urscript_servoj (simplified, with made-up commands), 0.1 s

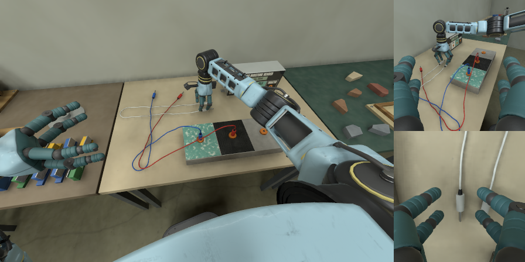R joints 65 23 -52 52 58 -94 27, 610 -232 56, 0 6 -100, 99 -12 0, 46, tips 19 -31 131, 19 31 131, -19 31 131, -19 -31 131. L joints 4 20 22 139 -80 86 -124, 373 141 312, 30 -94 -16, -95 -30 -4, 112, tips 19 66 131, 19 -66 131, -19 -66 131, -19 66 131. Torso joints 692. Base. Camera 122 -25 562, 55 -20 -81, -34 -94 0
right: servoj([1.1316, 0.4094, -0.9149, 0.9162, 1.0209, -1.6409, 0.4626])
right: rq_move(150)
right: set_thumb([0.019, -0.031, 0.131])
right: set_index([0.019, 0.031, 0.131])
right: set_middle([-0.019, 0.031, 0.131])
right: set_ring([-0.019, -0.031, 0.131])
left: servoj([0.0627, 0.3559, 0.3891, 2.4197, -1.3958, 1.5037, -2.1716])
left: rq_move(0)
left: set_thumb([0.019, 0.066, 0.131])
left: set_index([0.019, -0.066, 0.131])
left: set_middle([-0.019, -0.066, 0.131])
left: set_ring([-0.019, 0.066, 0.131])
set_torso([0.692])
set_base([0.000, 0.000, 0.0000])

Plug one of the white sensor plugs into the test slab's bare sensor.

right: servoj([1.1293, 0.4011, -0.9174, 0.9041, 1.0179, -1.6312, 0.4596])
right: rq_move(154)
right: set_thumb([0.019, -0.029, 0.131])
right: set_index([0.019, 0.029, 0.131])
right: set_middle([-0.019, 0.029, 0.131])
right: set_ring([-0.019, -0.028, 0.131])
set_base([0.000, 0.000, 0.0001])
